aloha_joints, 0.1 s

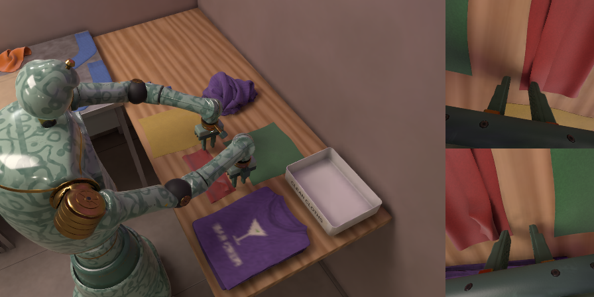R joints 58 -9 -14 43 143 124 62, 581 -112 831, -9 0 -100, 100 2 -9, 30. L joints 73 12 -79 53 104 -104 -16, 557 113 830, -12 0 -99, -99 -2 12, 30. Torso joints 336. Base. Camera 198 -813 1984, 27 58 -77, 89 -45 -3
[1.273, 0.207, -1.372, 0.932, 1.824, -1.818, -0.277, 0.27, 1.011, -0.153, -0.239, 0.757, 2.499, 2.161, 1.076, 0.27, 0.336, 0.000, 0.000, 0.000]

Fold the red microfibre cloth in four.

[1.276, 0.207, -1.368, 0.930, 1.768, -1.769, -0.299, 0.27, 0.999, -0.158, -0.228, 0.783, 2.493, 2.122, 1.095, 0.27, 0.336, 0.000, 0.000, 0.000]
